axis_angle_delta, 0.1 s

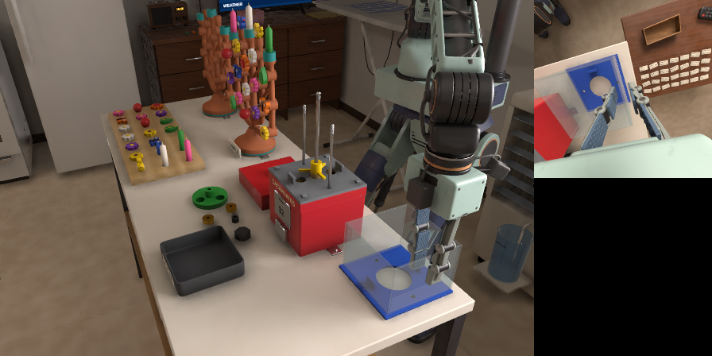R 530 448 89, 1 1 -100, 16 99 1, 27. Base. Camera 1033 771 578, -46 -73 -51, -84 55 -3

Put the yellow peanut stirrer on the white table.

position: 0.0 0.0 0.4; rotation: 0.24 0.92 0.31 0.1; gripper: 3.0
base: 0.0 0.0 0.0
